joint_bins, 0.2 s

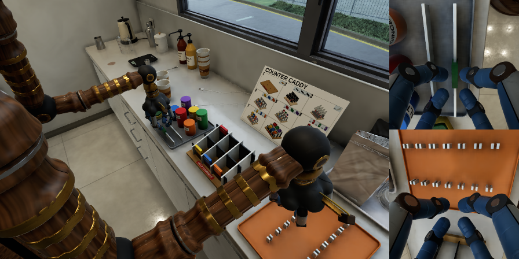R joints -27 -5 38 118 7 -100 -144, 549 -330 1056, 25 2 -97, -68 71 -16, 25, tips 0 -23 179, 22 0 178, 0 22 178, -23 0 178. L joints -57 -23 58 107 19 -91 47, 458 386 932, 5 0 -100, -71 -70 -4, 30, tips 0 25 179, 25 0 179, 0 -25 178, -25 0 178. Torso joints 668. Base. Camera 174 -486 1641, 36 67 -65, 84 -54 -9

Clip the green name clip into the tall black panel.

128 128 128 128 128 128 128 32 128 128 128 128 128 128 128 128 128 128 128 128 129 129 128 126 129 130 128 39 128 128 128 128 128 128 128 128 128 128 128 128 128 128 128 128
